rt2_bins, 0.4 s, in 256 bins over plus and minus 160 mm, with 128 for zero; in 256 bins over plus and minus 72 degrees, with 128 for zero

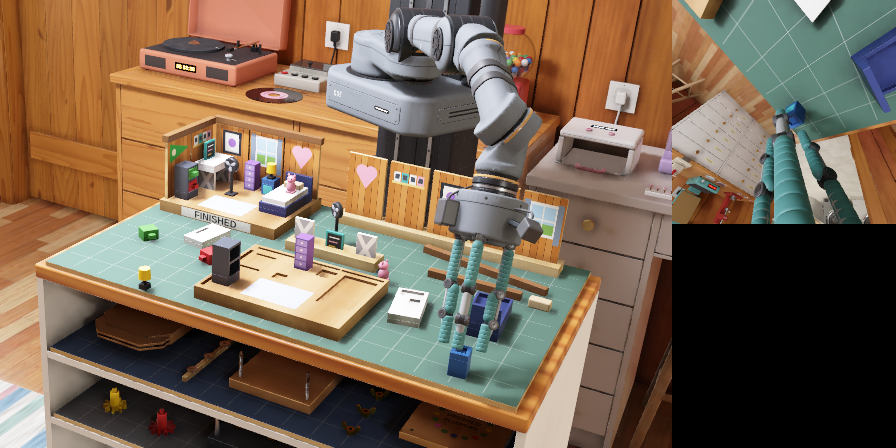R 495 645 70, 37 21 -91, -79 -44 -43, 45. Base. Camera 1374 1336 681, -62 -68 -38, -76 65 7

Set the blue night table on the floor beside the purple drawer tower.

0 128 128 113 128 128 128 201 128 128 128
